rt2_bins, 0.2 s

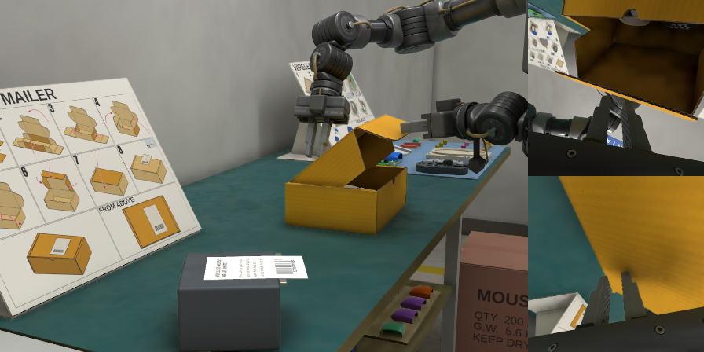R 546 -53 137, 1 47 -88, -100 2 0, 16. L 342 -45 200, 86 -48 -17, 49 87 0, 16. Base. Camera 87 1289 379, 39 -90 -20, -92 -39 -1

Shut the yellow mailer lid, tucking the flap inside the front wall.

0 128 128 128 128 128 128 218 128 127 128 128 128 128 218 128 128 128
